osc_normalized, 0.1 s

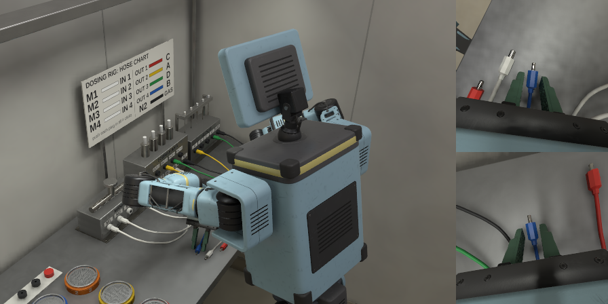R 489 -438 16, 18 -48 -86, -93 -36 0, 27. L 277 149 16, -24 44 -87, 88 48 0, 27. Base. Camera -715 1054 1218, 60 -62 -51, -70 -71 4

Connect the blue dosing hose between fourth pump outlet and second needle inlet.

[0.000, 0.000, 0.000, 0.000, 0.000, 0.000, 1.00, -0.004, 0.000, -0.002, 0.000, 0.000, 0.000, 1.00, 0.000, 0.000, 0.000]
